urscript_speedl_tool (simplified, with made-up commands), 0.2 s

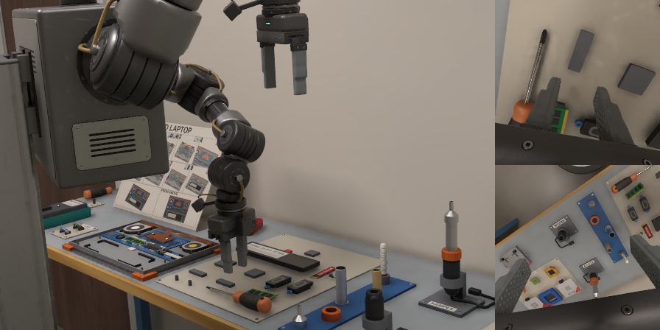R 54 166 1310, 0 100 0, -39 0 92, 110. L -66 599 1595, 0 100 0, 65 0 76, 38. Base. Camera 1457, -1 23 97, 100 6 0

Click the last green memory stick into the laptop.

right: speedl(in_tool([0.000, 0.000, 0.000, 0.00, 0.00, 0.00]), a=5)
right: rq_move(0)
left: speedl(in_tool([-0.216, -0.035, 0.002, 0.00, 0.00, -0.02]), a=5)
left: rq_move(168)
set_base([0.000, 0.000, 0.00])
